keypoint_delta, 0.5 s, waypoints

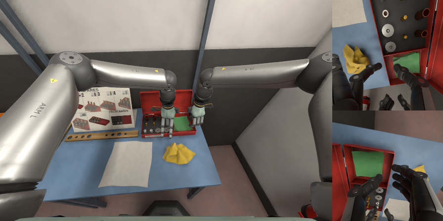R 161 534 435, -7 100 2, 31 4 -95, 21, tips 0 -20 145, 23 18 146, 0 19 147, -23 18 146. L 19 533 424, 6 100 5, 18 -6 98, 26, tips 0 22 145, 23 -103 129, 0 -21 146, -23 -103 129. Base. Head 0 45. Camera 669, 0 71 70, 100 0 0

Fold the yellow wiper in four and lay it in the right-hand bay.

R501494467504502494513498488t500499499i500500500m500500500r500500500 L491494466497504493488499486t500500500i500501500m500499500r500500501 B500499500
